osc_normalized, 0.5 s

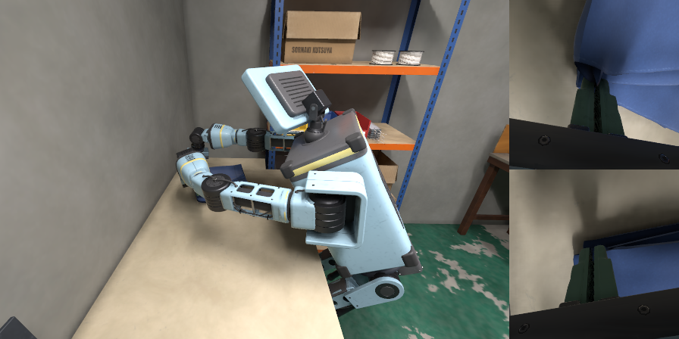R 758 -283 59, 19 -17 -97, -84 -55 -7, 3. L 630 -52 55, -3 -27 -96, -82 -54 18, 3. Base. Camera 112 827 676, 24 -86 -45, -96 -28 1

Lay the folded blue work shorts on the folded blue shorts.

[-0.003, -0.002, 0.003, 0.011, -0.008, -0.006, 0.52, -0.003, -0.002, -0.001, 0.000, 0.000, 0.000, 0.61, 0.000, 0.000, 0.000]
